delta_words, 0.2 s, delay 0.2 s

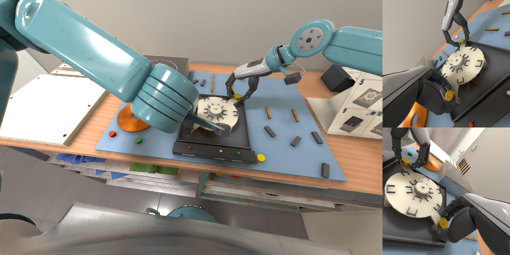R 169 314 361, 0 100 -1, -86 0 52, 29, tips 15 25 124, 24 69 125, 6 69 125. L -5 314 227, 0 100 0, -13 0 -99, 28, tips 15 -25 125, 24 -68 125, 6 -68 125. Base. Camera 390, 0 82 57, 100 0 0

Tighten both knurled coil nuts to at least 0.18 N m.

R left 1 down 1 ccw 48 close 9t500505500i500496500m500495500 L right 0 ccw 39 close 10t500494500i500505500m500504501 B500500500
